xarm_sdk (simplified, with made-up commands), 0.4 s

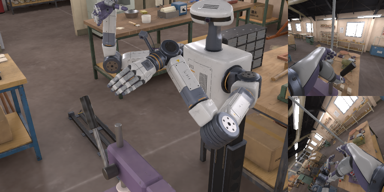R 457 -154 758, -6 100 -7, 100 6 -4, 96, tips 15 -12 123, 21 106 124, 4 106 125, -13 107 122, -28 104 102. L 605 125 590, 75 -30 -60, -60 -68 -42, 85, tips 15 3 125, 21 -97 126, 4 -96 125, -13 -98 122, -27 -97 106. Camera 997 945 1032, -46 -75 -47, -84 54 -4
right.set_servo_cartesian([457.5, -154.3, 758.4, -151.4, -85.2, 64.6])
right.set_gripper_position(850)
right.move_thumb(14.9, -12.0, 123.1)
right.move_index(21.1, 105.6, 124.2)
right.move_middle(3.9, 106.3, 125.3)
right.move_ring(-12.6, 106.7, 121.6)
right.move_little(-28.1, 104.4, 102.2)
left.set_servo_cartesian([604.9, 125.1, 590.3, -144.9, -43.2, -67.5])
left.set_gripper_position(750)
left.move_thumb(14.8, 3.3, 124.5)
left.move_index(21.4, -96.7, 125.7)
left.move_middle(4.0, -96.2, 124.9)
left.move_ring(-13.0, -97.6, 121.9)
left.move_little(-27.3, -97.2, 106.0)

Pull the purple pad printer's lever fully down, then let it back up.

finish()
